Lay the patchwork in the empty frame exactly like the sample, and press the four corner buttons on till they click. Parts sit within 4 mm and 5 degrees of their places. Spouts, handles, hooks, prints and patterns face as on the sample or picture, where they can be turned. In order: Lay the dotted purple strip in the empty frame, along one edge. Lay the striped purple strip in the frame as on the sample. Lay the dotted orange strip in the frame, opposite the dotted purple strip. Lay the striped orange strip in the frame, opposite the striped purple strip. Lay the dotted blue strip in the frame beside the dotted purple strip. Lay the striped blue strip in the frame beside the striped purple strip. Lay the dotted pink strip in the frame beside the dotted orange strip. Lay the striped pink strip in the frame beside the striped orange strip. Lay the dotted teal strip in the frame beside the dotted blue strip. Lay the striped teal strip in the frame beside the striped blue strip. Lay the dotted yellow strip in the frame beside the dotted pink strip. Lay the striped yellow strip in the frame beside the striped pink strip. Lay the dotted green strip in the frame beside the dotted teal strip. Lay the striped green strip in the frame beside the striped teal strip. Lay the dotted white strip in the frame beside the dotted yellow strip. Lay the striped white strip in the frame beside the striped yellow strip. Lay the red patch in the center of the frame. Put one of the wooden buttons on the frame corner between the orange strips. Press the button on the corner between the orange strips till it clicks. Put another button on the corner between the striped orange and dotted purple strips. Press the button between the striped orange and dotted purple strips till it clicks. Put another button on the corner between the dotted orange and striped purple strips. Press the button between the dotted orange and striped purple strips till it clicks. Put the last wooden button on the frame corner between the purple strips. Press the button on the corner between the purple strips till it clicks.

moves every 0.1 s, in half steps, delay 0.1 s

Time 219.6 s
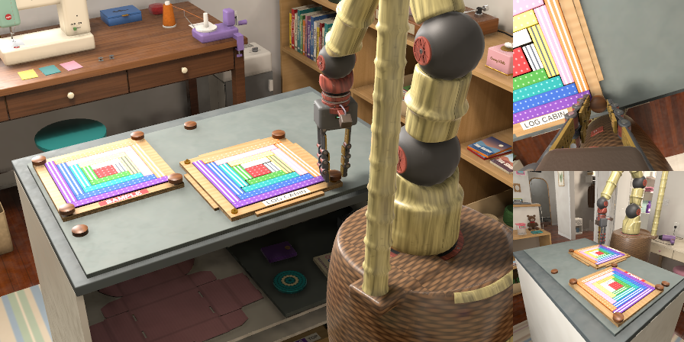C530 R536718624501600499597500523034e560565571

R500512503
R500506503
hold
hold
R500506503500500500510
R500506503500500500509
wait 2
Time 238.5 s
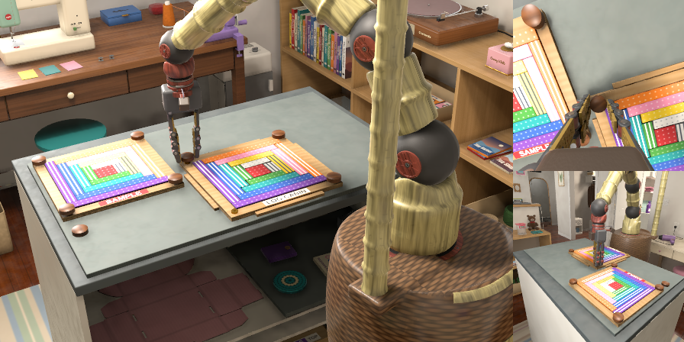C530 R445717651500600500597500523034e511590597

R500510500
R501514501
R501514501
hold
hold
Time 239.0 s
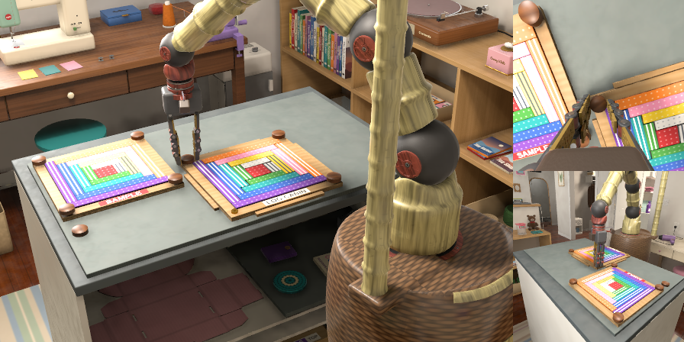C530 R445719651500600500597500523034e510591597

R500506503500500500510
R500506503500500500509
hold
hold
hold
hold
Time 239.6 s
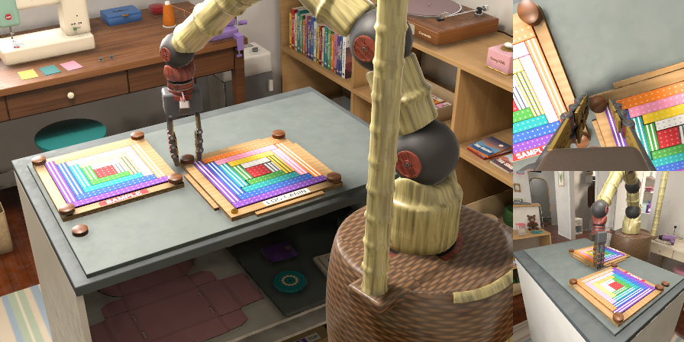C530 R445719651500600500597500523043e510591597

R499498504
R497490506
R497484506
R499484504
R500490503
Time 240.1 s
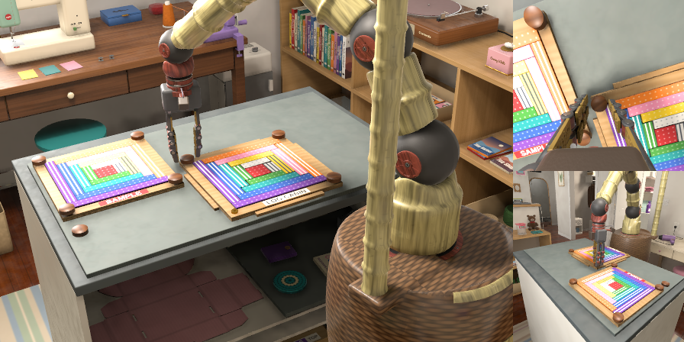C530 R444716651500600500597500523043e511590597

hold
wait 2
R501502501500500500460
R501502501499500501460
R500504503499500501460
hold
